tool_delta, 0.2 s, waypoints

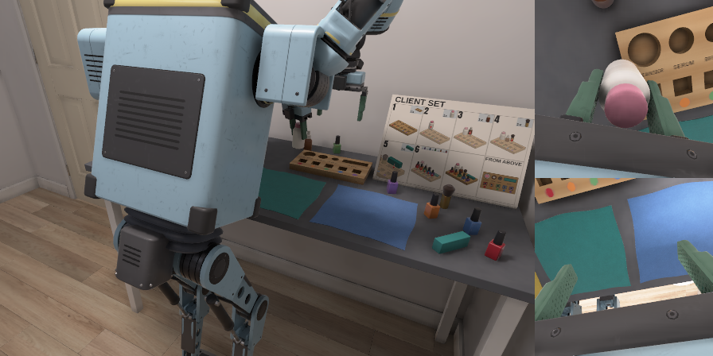R 216 264 948, 0 100 0, 90 0 -44, 110. L 125 408 1178, 16 98 12, 59 0 -80, 45. Base. Camera 1314, 0 45 89, 100 -1 0

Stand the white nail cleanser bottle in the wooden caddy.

R500500500500500500500 L531520512499501502492 B500500500
